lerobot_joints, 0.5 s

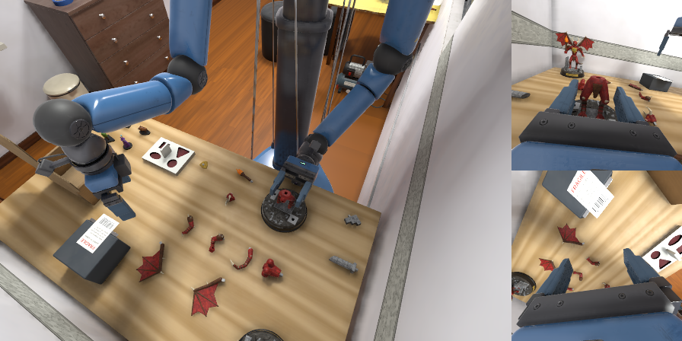R joints 12 22 94 0 -113 -138, 555 -312 188, 5 -1 -100, -80 -59 -4, 94. L joints -42 -18 74 -144 -46 -30, 417 45 83, 96 -28 10, -28 -96 0, 66. Torso joints 740. Base. Camera 749 67 687, -54 -17 -83, -24 97 -4
{"right_j1.pos": 11.5, "right_j2.pos": 22.3, "right_j3.pos": 94.2, "right_j4.pos": 0.1, "right_j5.pos": -113.2, "right_j6.pos": -137.9, "right_grip.pos": 100, "left_j1.pos": -41.5, "left_j2.pos": -18.3, "left_j3.pos": 74.5, "left_j4.pos": -143.8, "left_j5.pos": -46.3, "left_j6.pos": -29.8, "left_grip.pos": 71, "t1.pos": 740.3, "forward.pos": 0.0, "left.pos": 0.0, "turn_left.pos": 0.0}

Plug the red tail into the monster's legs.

{"right_j1.pos": 9.3, "right_j2.pos": 19.8, "right_j3.pos": 96.3, "right_j4.pos": -0.3, "right_j5.pos": -110.9, "right_j6.pos": -139.7, "right_grip.pos": 57, "left_j1.pos": -44.5, "left_j2.pos": -20.7, "left_j3.pos": 76.5, "left_j4.pos": -139.5, "left_j5.pos": -47.9, "left_j6.pos": -33.0, "left_grip.pos": 71, "t1.pos": 740.7, "forward.pos": -0.1, "left.pos": 0.2, "turn_left.pos": 0.0}
